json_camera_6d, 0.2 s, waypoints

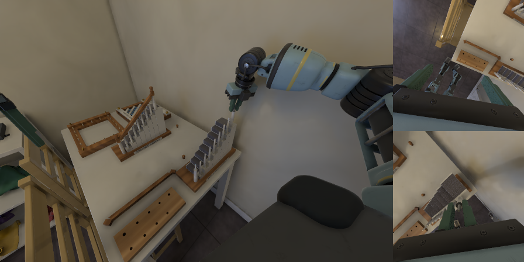R 172 -105 600, -6 61 79, 96 -18 21, 19. L -320 46 193, 0 79 61, 54 -51 66, 110. Base. Head -29 38. Camera 606, 0 -79 -62
{"right": {"position": [0.172, -0.105, 0.600], "rotation": [-0.272, -0.770, 0.577, 0.960, -0.180, 0.212], "gripper": 0.019}, "left": {"position": [-0.320, 0.046, 0.193], "rotation": [-0.840, -0.333, 0.429, 0.543, -0.513, 0.665], "gripper": 0.110}, "base": [0.000, 0.000, 0.000], "head": [-0.512, 0.663]}

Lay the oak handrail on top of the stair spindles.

{"right": {"position": [0.171, -0.105, 0.599], "rotation": [-0.273, -0.774, 0.572, 0.960, -0.182, 0.212], "gripper": 0.019}, "left": {"position": [-0.320, 0.046, 0.193], "rotation": [-0.840, -0.333, 0.429, 0.543, -0.513, 0.664], "gripper": 0.110}, "base": [0.000, 0.000, 0.000], "head": [-0.513, 0.663]}
